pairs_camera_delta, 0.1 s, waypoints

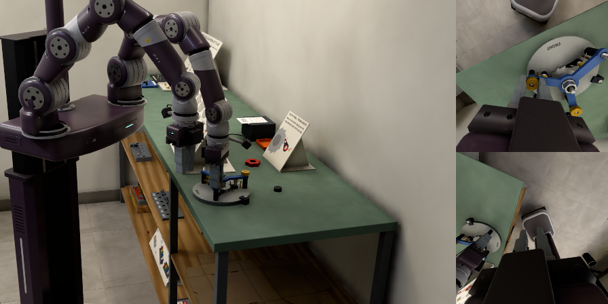R -117 41 1529, -4 94 34, -65 24 -72, 21. L -37 92 1750, -4 94 34, 28 -31 91, 25. Base. Camera 756, 4 -94 -34

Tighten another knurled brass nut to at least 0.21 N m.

R: position x=+1 y=+0 z=+0 rotation rx=+0.1 ry=-0.4 rz=-0.2 grip=+1 | L: position x=+2 y=-1 z=-1 rotation rx=+0.2 ry=-11.2 rz=-4.6 grip=+14 | base forward=+0 left=+0 turn_left=+0.0
